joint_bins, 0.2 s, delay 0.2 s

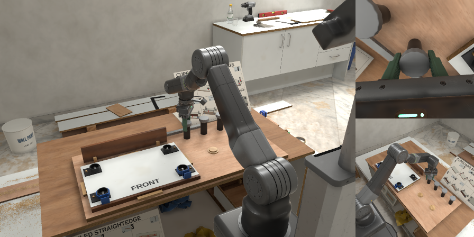R joints -4 58 57 0 65 -47, 710 -24 906, 0 0 -100, -77 63 0, 49. Torso joints 479. Base. Camera -508 520 1671, 81 -33 -48, -39 -92 -3

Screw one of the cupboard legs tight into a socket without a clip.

126 122 127 128 135 129 90 128 128 128 128
